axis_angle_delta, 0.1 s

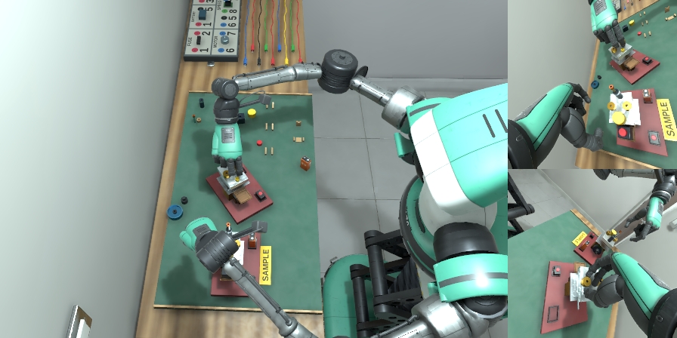R 559 -182 145, 1 1 -100, -9 100 1, 13, tips 16 32 124, 25 66 126, 5 53 120, -10 43 56, -22 42 51. L 605 76 183, 0 0 -100, -50 87 0, 38, tips 15 -10 114, 15 -83 115, 6 -43 74, -10 -41 66, -22 -39 60. Base. Camera 488 522 1157, 2 -57 -82, -100 -2 0

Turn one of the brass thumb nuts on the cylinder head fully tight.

right position: 0.0 0.0 0.0; gripper: 2.4; thumb: -0.1 -0.4 0.0; index: 0.0 0.2 0.0; middle: 0.1 1.4 0.6; ring: 0.0 -0.2 0.5; little: 0.1 -0.2 0.4
left position: 0.0 0.0 0.0; gripper: 3.8; thumb: 0.0 0.0 0.0; index: 0.0 0.0 0.0; middle: 0.0 0.0 -0.1; ring: 0.0 0.0 0.0; little: 0.0 0.0 0.0
base: 0.0 0.0 0.0
